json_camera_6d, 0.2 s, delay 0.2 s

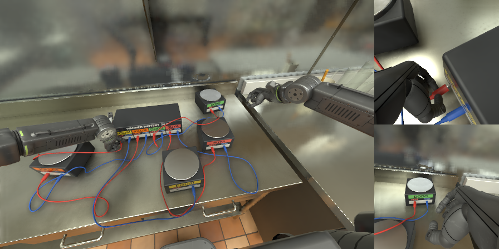R 262 -91 589, -53 51 67, 17 -71 68, 9, tips 14 24 91, 15 55 92, 5 37 63, -8 34 55, -18 33 49. L -325 93 672, 40 28 87, 86 -46 -24, 2, tips 14 -29 90, 15 -49 92, 5 -38 53, -9 -35 48, -18 -35 43. Base. Head -10 45. Camera 564, 0 -71 -71
{"right": {"position": [0.262, -0.091, 0.589], "rotation": [-0.830, -0.475, -0.293, 0.169, -0.714, 0.680], "gripper": 0.009, "thumb": [0.014, 0.024, 0.091], "index": [0.015, 0.055, 0.092], "middle": [0.005, 0.037, 0.063], "ring": [-0.008, 0.034, 0.055], "little": [-0.018, 0.033, 0.049]}, "left": {"position": [-0.325, 0.093, 0.672], "rotation": [-0.333, -0.843, 0.422, 0.855, -0.458, -0.241], "gripper": 0.002, "thumb": [0.014, -0.029, 0.090], "index": [0.015, -0.049, 0.092], "middle": [0.005, -0.038, 0.053], "ring": [-0.009, -0.035, 0.048], "little": [-0.018, -0.035, 0.043]}, "base": [0.000, 0.000, 0.000], "head": [-0.175, 0.784]}

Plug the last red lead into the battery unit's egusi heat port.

{"right": {"position": [0.262, -0.091, 0.590], "rotation": [-0.830, -0.475, -0.292, 0.169, -0.713, 0.680], "gripper": 0.009, "thumb": [0.015, 0.024, 0.090], "index": [0.014, 0.054, 0.092], "middle": [0.005, 0.037, 0.063], "ring": [-0.008, 0.034, 0.055], "little": [-0.018, 0.034, 0.049]}, "left": {"position": [-0.325, 0.093, 0.672], "rotation": [-0.317, -0.843, 0.434, 0.858, -0.450, -0.247], "gripper": 0.000, "thumb": [0.017, -0.047, 0.079], "index": [0.019, -0.031, 0.080], "middle": [0.005, -0.038, 0.053], "ring": [-0.009, -0.035, 0.048], "little": [-0.018, -0.035, 0.043]}, "base": [0.000, 0.000, 0.000], "head": [-0.175, 0.784]}
